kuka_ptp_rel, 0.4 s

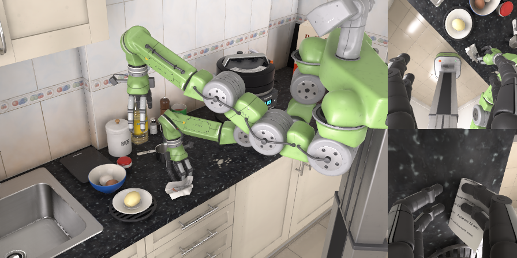R joints 13 9 51 34 137 136 -17, 524 -264 937, -18 18 -97, -69 68 25, 28, tips 18 -22 146, 18 22 146, -18 22 147, -18 -22 146. L joints -26 90 18 7 115 153 -129, 633 -66 1337, 0 0 -100, 0 -100 0, 126, tips 18 74 147, 18 -74 147, -18 -74 147, -18 74 147. Torso joints 825. Camera 389 1146 2022, 5 -86 -51, -100 -6 1

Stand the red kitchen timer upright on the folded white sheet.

R: PTP_REL {A1 -0.83, A2 -1.90, A3 4.85, A4 4.00, A5 -4.11, A6 -0.66, A7 0.68}
R: GRIP(51.6)
R: SET_thumb({thumb_x 0.0, thumb_y -13.3, thumb_z -0.1})
R: SET_index({index_x 0.0, index_y 13.1, index_z 0.0})
R: SET_middle({middle_x 0.0, middle_y 13.4, middle_z 0.1})
R: SET_ring({ring_x 0.0, ring_y -13.3, ring_z 0.1})
L: PTP_REL {A1 0.01, A2 -0.56, A3 1.21, A4 -0.54, A5 -0.16, A6 0.19, A7 -0.17}
